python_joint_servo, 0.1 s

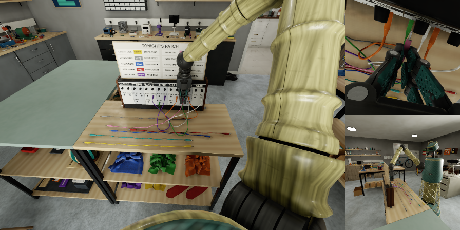R joints 154 36 -8 106 -39 -47 44, 653 -533 133, 0 1 -100, -64 -77 0, 8. Torso joints 624. Base. Head -37 40. Camera 118 -53 622, 61 -46 -65, -60 -80 0
arm.servo_j([2.696, 0.634, -0.144, 1.845, -0.687, -0.824, 0.761])
arm.gripper.move(0.008)
torso.move(0.624)
base.move(0.000, 0.000, 0.000)
head.move(-0.645, 0.705)

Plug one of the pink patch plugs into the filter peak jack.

arm.servo_j([2.677, 0.636, -0.147, 1.842, -0.693, -0.797, 0.760])
arm.gripper.move(0.006)
